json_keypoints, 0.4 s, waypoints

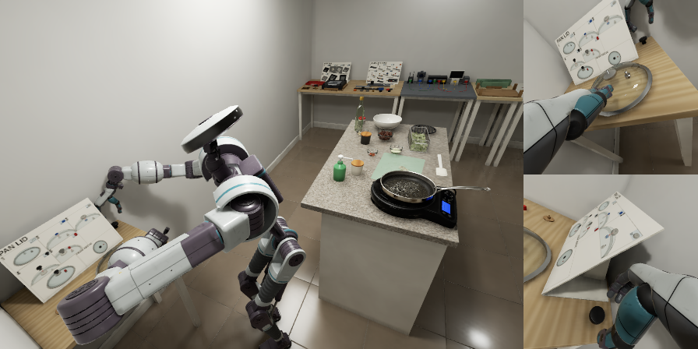R 751 -523 936, -2 1 -100, 95 30 -1, 65, tips 22 15 153, 34 100 155, 9 100 154. L 529 -58 878, 0 0 -100, -92 38 0, 35, tips 72 -128 91, 38 -177 120, 7 -190 125. Base. Camera 162 872 1861, -21 -82 -54, -95 31 -10
{"right": {"points": [753.3, -523.7, 1055.7, 710.8, -535.6, 936.3, 791.8, -510.2, 935.1], "thumb": [21.7, 15.1, 153.2], "index": [33.7, 100.5, 154.7], "middle": [8.9, 100.4, 154.4]}, "left": {"points": [528.4, -58.6, 998.4, 503.3, -47.7, 878.4, 554.1, -68.8, 878.5], "thumb": [72.2, -128.1, 91.4], "index": [37.7, -177.3, 119.5], "middle": [6.6, -189.9, 125.4]}, "base": [0.0, 0.0, 0.000]}

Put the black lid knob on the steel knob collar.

{"right": {"points": [768.1, -516.1, 1052.8, 726.9, -529.0, 933.0, 807.9, -503.6, 932.6], "thumb": [21.7, 14.9, 153.2], "index": [33.7, 101.1, 154.7], "middle": [8.9, 100.2, 154.3]}, "left": {"points": [528.1, -58.6, 998.6, 502.7, -47.7, 878.6, 553.7, -69.0, 878.6], "index": [38.1, -177.1, 119.4]}, "base": [0.1, 0.0, 0.000]}
